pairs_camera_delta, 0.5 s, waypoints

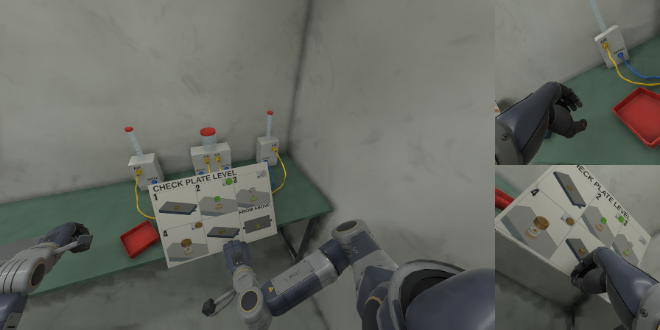R -64 315 623, -17 40 90, -28 -89 35, 0, tips 15 43 124, 21 53 126, 4 51 125, -13 51 121, -27 53 110. L -528 246 570, -11 55 83, 53 73 -42, 26, tips 15 -26 125, 21 -67 125, 4 -67 125, -13 -68 121, -27 -69 109. Base. Camera 663, 0 -80 -61

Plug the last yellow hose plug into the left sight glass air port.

R: position x=-12 y=-19 z=+29 thumb thumb_x=+0 thumb_y=+3 thumb_z=-1 index index_x=+0 index_y=-2 index_z=-1 middle middle_x=+0 middle_y=-1 middle_z=+0 ring ring_x=+0 ring_y=+0 ring_z=+0 little little_x=+0 little_y=+0 little_z=+0 | L: rotation rx=-0.1 ry=+0.0 rz=+0.1 thumb thumb_x=+0 thumb_y=+0 thumb_z=+0 index index_x=+0 index_y=+0 index_z=+0 middle middle_x=+0 middle_y=+0 middle_z=+0 ring ring_x=+0 ring_y=+0 ring_z=+0 little little_x=+0 little_y=+0 little_z=+0 | base forward=+0 left=+0 turn_left=+0.0
